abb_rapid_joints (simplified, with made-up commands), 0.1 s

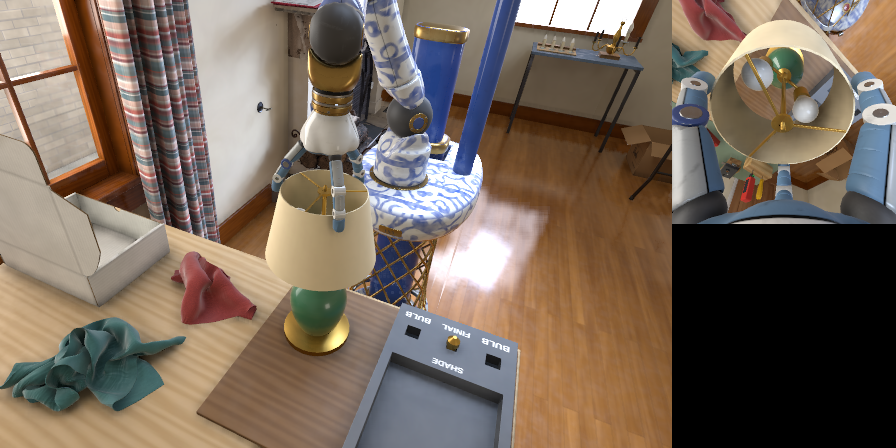R joints 51 26 63 94 -24 75 -82, 499 -26 346, 0 -1 -100, -15 99 -1, 142, tips 0 -86 144, 74 43 145, -73 42 145. Torso joints 553. Base. Camera 1039 202 704, -76 -29 -58, -40 91 7
MoveAbsJ [50.5,25.6,63.2,94.2,-24.0,75.0,-81.8], v10, fine, tool0;
g_MoveTo 142.1;
Set_thumb [0.0,-85.6,144.4];
Set_index [73.8,42.5,144.7];
Set_middle [-72.9,42.2,145.1];
Set_torso [553.2];
Set_base [0.0,0.0,0.0];

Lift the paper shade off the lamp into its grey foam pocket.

MoveAbsJ [50.5,25.7,63.2,94.1,-24.0,75.0,-81.8], v10, fine, tool0;
Set_thumb [0.0,-82.7,146.4];
Set_index [70.2,40.6,146.7];
Set_middle [-70.8,40.7,146.5];
